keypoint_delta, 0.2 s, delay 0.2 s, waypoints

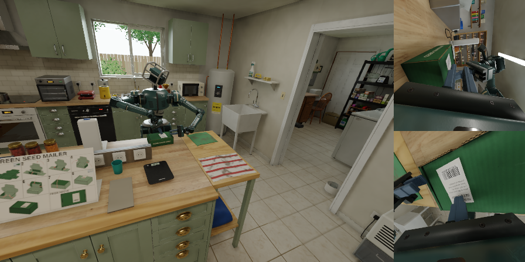R -294 685 1409, 39 91 15, -85 42 -33, 0. L -200 665 1386, -89 0 -45, -15 -95 29, 16. Base. Camera 770, 3 42 91, 100 -6 0

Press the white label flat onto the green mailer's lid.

R500503501498500500498500500 L488479492501541493508542507 B500499500
